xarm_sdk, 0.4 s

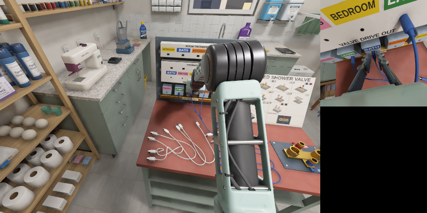R 760 66 133, 64 1 -77, 1 -100 0, 23. Base. Camera 5 149 637, 76 13 -64, 17 -99 0
arm.set_servo_cartesian([759.9, 66.0, 132.7, 179.7, -40.0, 1.0])
arm.set_gripper_position(141)
base.move(0.0, 0.0, 0.0)

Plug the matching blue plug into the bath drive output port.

arm.set_servo_cartesian([695.7, 57.6, 205.7, 180.5, -39.2, -1.5])
base.move(0.2, 0.0, 0.0)
